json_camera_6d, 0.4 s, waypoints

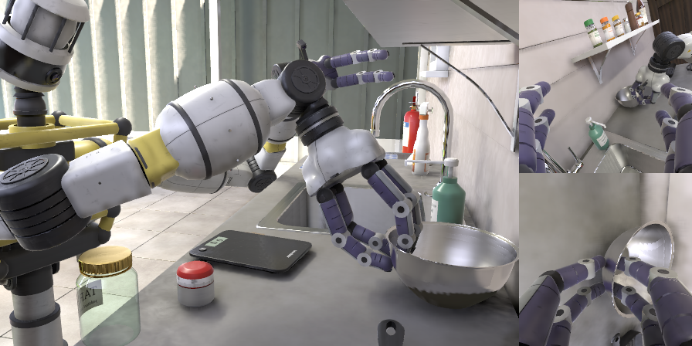R 237 137 832, 50 86 -9, 73 -47 -50, 4, tips 29 -11 234, 29 18 235, -29 15 235, -29 -12 234. L 219 -222 1179, 38 25 -89, -85 46 -24, 202, tips 29 117 235, 29 -117 234, -29 -117 234, -29 117 234. Camera 372, -1 -98 -20
{"right": {"position": [0.237, 0.137, 0.832], "rotation": [0.469, -0.183, 0.864, 0.730, -0.471, -0.495], "gripper": 0.004, "thumb": [0.029, -0.011, 0.234], "index": [0.029, 0.018, 0.235], "middle": [-0.029, 0.015, 0.235], "ring": [-0.029, -0.012, 0.234]}, "left": {"position": [0.219, -0.222, 1.179], "rotation": [-0.351, -0.850, -0.393, -0.855, 0.462, -0.236], "gripper": 0.202, "thumb": [0.029, 0.117, 0.235], "index": [0.029, -0.117, 0.234], "middle": [-0.029, -0.117, 0.234], "ring": [-0.029, 0.117, 0.234]}}

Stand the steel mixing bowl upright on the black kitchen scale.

{"right": {"position": [0.229, 0.098, 0.828], "rotation": [0.469, -0.183, 0.864, 0.730, -0.471, -0.496], "gripper": 0.000, "thumb": [0.029, 0.008, 0.225], "index": [0.029, -0.014, 0.220], "middle": [-0.029, -0.019, 0.218], "ring": [-0.029, 0.022, 0.218]}, "left": {"position": [0.219, -0.222, 1.179], "rotation": [-0.351, -0.850, -0.392, -0.855, 0.462, -0.236], "gripper": 0.202, "thumb": [0.029, 0.117, 0.235], "index": [0.029, -0.117, 0.234], "middle": [-0.029, -0.117, 0.234], "ring": [-0.029, 0.117, 0.234]}}
